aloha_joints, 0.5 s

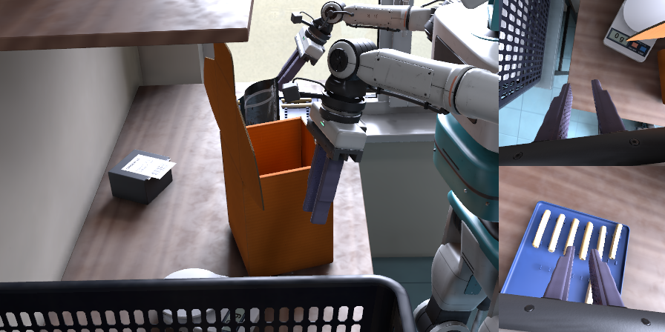R joints 130 122 -123 86 -95 56 -31, 344 -706 109, 60 -10 -80, -9 -99 6, 23. L joints 135 41 -116 110 -74 83 65, 466 212 332, 27 11 -96, 8 -99 -9, 30. Torso joints 399. Base. Camera 693 1160 1045, -11 -84 -54, -98 17 -6
[2.363, 0.722, -2.032, 1.914, -1.292, 1.451, 1.128, 0.24, 2.270, 2.135, -2.149, 1.500, -1.662, 0.982, -0.537, 0.18, 0.399, 0.000, 0.000, 0.000]

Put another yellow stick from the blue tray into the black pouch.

[2.363, 0.722, -2.033, 1.915, -1.293, 1.450, 1.129, 0.24, 2.317, 2.372, -2.103, 1.404, -1.537, 0.916, -0.814, 0.18, 0.400, 0.000, 0.000, 0.000]
